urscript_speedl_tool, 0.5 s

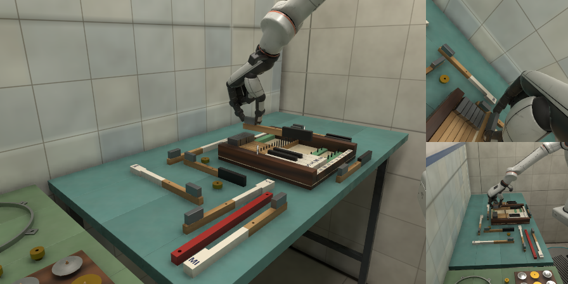R 111 222 916, 20 97 14, -72 5 69, 20, tips 21 36 177, 22 93 178, 9 62 93, -14 60 83, -31 58 75. Base. Camera 350, 0 31 95, 100 1 0

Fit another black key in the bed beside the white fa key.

speedl(in_tool([-0.024, 0.018, 0.047, 0.02, 0.00, -0.02]), a=5)
rq_move(245)
set_thumb([0.000, 0.000, 0.000])
set_index([0.000, 0.000, 0.000])
set_middle([0.000, 0.000, 0.000])
set_ring([0.000, 0.000, 0.000])
set_little([0.000, 0.000, 0.000])
set_base([0.000, 0.000, 0.000])
